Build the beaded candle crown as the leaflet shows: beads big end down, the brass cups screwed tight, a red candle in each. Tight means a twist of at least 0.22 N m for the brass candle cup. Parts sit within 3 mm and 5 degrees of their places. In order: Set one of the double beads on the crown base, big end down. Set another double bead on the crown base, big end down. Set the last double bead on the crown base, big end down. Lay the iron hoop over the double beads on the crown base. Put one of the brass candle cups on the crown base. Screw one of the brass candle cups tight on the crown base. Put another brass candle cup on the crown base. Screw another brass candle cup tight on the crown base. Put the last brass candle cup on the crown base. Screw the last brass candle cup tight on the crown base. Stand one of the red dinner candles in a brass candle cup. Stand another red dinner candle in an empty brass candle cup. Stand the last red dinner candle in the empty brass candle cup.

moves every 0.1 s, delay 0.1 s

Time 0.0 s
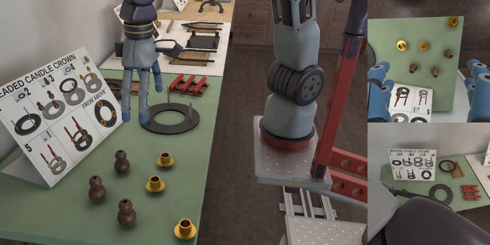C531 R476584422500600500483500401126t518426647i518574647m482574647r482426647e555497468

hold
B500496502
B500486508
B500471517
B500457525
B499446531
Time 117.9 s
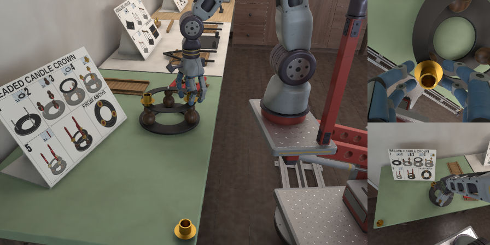C531 R505629517500600500441500581046t519469646i518531647m482531646r482469647e566495520

R500500500500442500500
R500500500500442500500
R500500500500442500500
R500500500500442500500
R500500500500442500500
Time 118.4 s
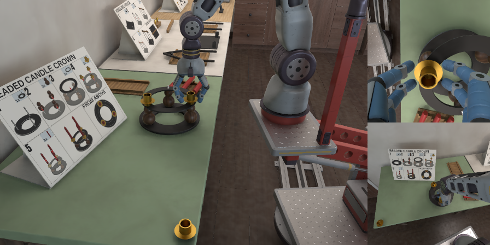C531 R505629517500600500400500492046t519469646i518531647m482531646r482469647e566495520

R500500500500441500500
R500500500500441500500
R500500500500442500500
R500500500500442500500
R500500500500442500500
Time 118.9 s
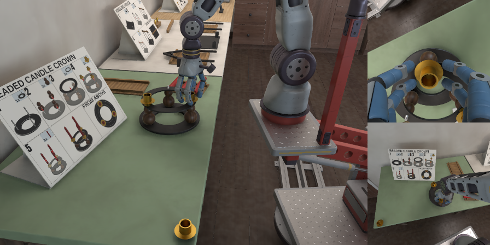C531 R505629517500600500456500410046t519469646i518531647m482531646r482469647e567495520

R500500500500442500500
R500500500500442500500
R500500500500442500500
R500500500500442500500
R500500500500442500500
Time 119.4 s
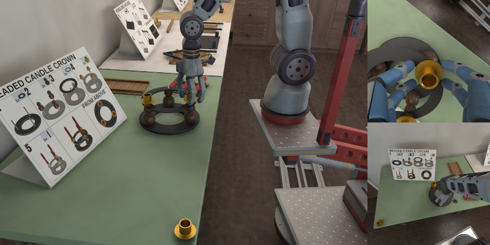C531 R505629517500600499562499421046t519469646i518531647m482531646r482469647e566495520

R500500500500441500500
R500500500500445500500
R500500500500464500500
hold
hold
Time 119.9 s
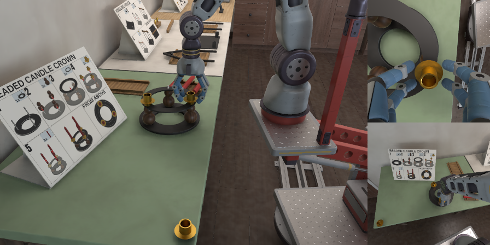C531 R505629517501600500598499482046t519469646i518531647m482531646r482469647e566495520

hold
R500500500500501500500t500503500i500496500m500497500r500503500
R500500500500502500500t500504500i500495500m500495500r500505500
R500500500500504500500t500504500i500495500r500505500
R500500500500507500500t500504500i500495500m500495500r500505500
R500500500500515500500t500504500i500495500m500495500r500505500
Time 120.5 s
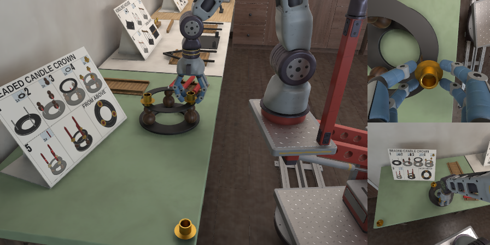C531 R505629517501600500597499477035t519474646i518526647m482526646r482474647e566495520

R500500500500525500500t500504500i500499500m500495500r500501500
R499500500500538500500t500501500i500501500m500501500r500499500
R499501500500549500500t500502499i500494498m500495498r500506498
R500501500500556500500t500504499i500489497m500491498r500510498
R500501500500558500500t500505499m500491498r500509498
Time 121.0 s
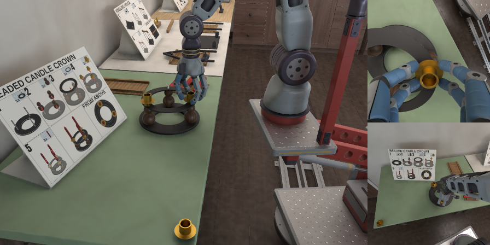C531 R505629517500600499560499420028t519478646i518522646m482522646r482479646e567495520

R500501501500557500500t500505499i500491498m500492498r500508498
R500502501500557500500t500505498i500489497m500490497r500510497
R500502501500557499500t500505499i500487497m500488497r500512497
R500502500500557499500t500506498i500486496m500487496r500513496
R500502500501557500500
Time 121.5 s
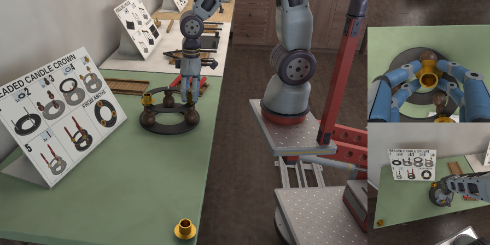C531 R505629517501600499474499403024t519481645i518521646m482521646r482479646e567495520

R500502501501557500500t500506498
R500502501500557500500
R500502501500558500500
R500502501500558500500
R500502500500557500500
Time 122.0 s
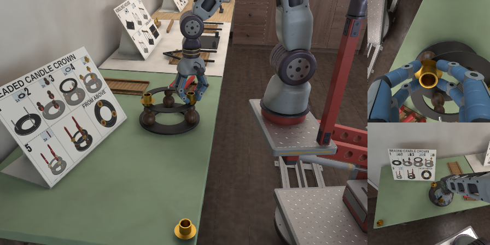C531 R505629517500600500402500480024t519481645i518520646m482521646r482479646e567495520

R500502500500557500500
R500502500500557500500
R500502501500557500500
R500502500500557500500
R500502500500557500500
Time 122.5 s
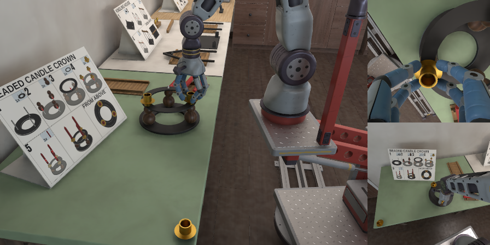C531 R505629517501600500430500572023t519481646i518520646m482520646r482479646e567495520

R500502500500556500500
R500502500500551500500
R499502500500543500500
R499502500500532500500
R499502500500522500500
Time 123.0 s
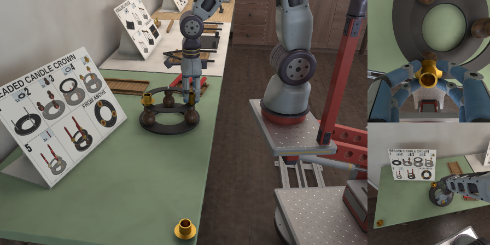C531 R505629517501600500499500600023t519481646i518520646m482520646r482479646e567495520

R499502500500512500500
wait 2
R499501500
R499500500t500503499i500492498m500492498r500509498
R499498500t500498501i500500499m500500499r500501500
R499495500t500494501i500506501m500505501r500496501
R499484498t499493501i500507501m500506501r500495501
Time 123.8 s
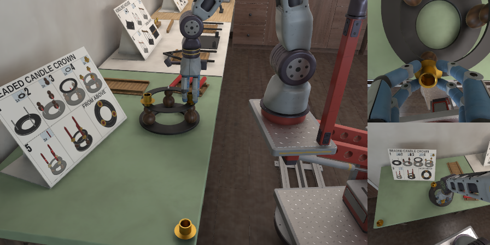C531 R505629517501600500513500599024t519480646i518521646m482521646r482479646e567495520

R500474492500501501500m500506501r500496500
R500476473t500498500i500502500m500502500
R500485453r500499500
R500491442
R501493440
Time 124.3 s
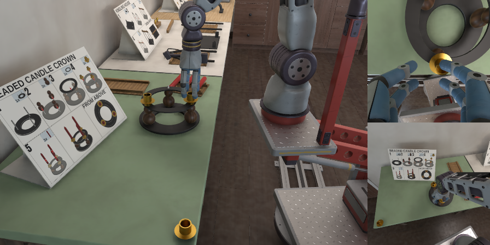C531 R505619504500600500514500599036t519474646i518526647m482526647r482474647e574493517

R500495440
R500497440
R499501440499497499500
R498505440499493499500
R497510440499484500500
